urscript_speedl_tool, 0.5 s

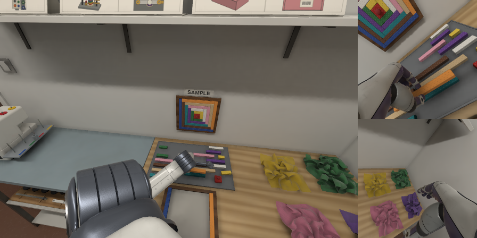R 448 217 224, 0 100 0, 86 0 52, 96, tips 15 -12 123, 21 106 124, 4 106 125, -13 107 122, -28 104 102. L 50 676 502, -1 100 5, -13 5 -99, 5, tips 15 -32 124, 16 -59 125, 7 -44 64, -10 -41 57, -22 -41 51. Base. Camera 739, 0 58 81, 100 0 0

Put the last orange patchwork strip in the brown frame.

speedl(in_tool([0.000, 0.000, 0.000, 0.00, 0.00, 0.00]), a=5) # right
rq_move(0) # right
set_thumb([0.000, 0.000, 0.000]) # right
set_index([0.000, 0.000, 0.000]) # right
set_middle([0.000, 0.000, 0.000]) # right
set_ring([0.000, 0.000, 0.000]) # right
set_little([0.000, 0.000, 0.000]) # right
speedl(in_tool([0.029, 0.194, 0.001, 0.00, -0.02, 0.03]), a=5) # left
rq_move(255) # left
set_thumb([0.000, 0.000, 0.000]) # left
set_index([0.000, 0.000, 0.000]) # left
set_middle([0.000, -0.002, -0.003]) # left
set_ring([0.000, -0.002, -0.002]) # left
set_little([-0.001, -0.002, -0.002]) # left
set_base([0.000, 0.000, 0.000])
